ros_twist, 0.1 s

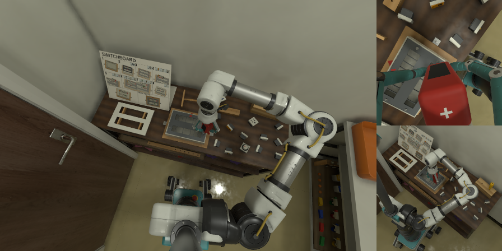R 452 -58 183, -2 -3 -100, -100 9 1, 39, tips 0 -28 197, 31 9 198, -11 14 196. Base. Camera 163 0 953, 36 4 -93, 9 -100 0

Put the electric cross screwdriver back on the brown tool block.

twist: {linear: {x: 0.083, y: -0.106, z: 0.026}, angular: {x: -0.01, y: 0.02, z: -0.43}}
gripper: {position: 0.024}
thumb: {thumb_x: 0.010, thumb_y: -0.008, thumb_z: 0.006}
index: {index_x: -0.016, index_y: 0.006, index_z: -0.008}
middle: {middle_x: 0.003, middle_y: -0.012, middle_z: 0.002}
cmd_vel: {linear: {x: 0.000, y: 0.000}, angular: {z: 0.00}}
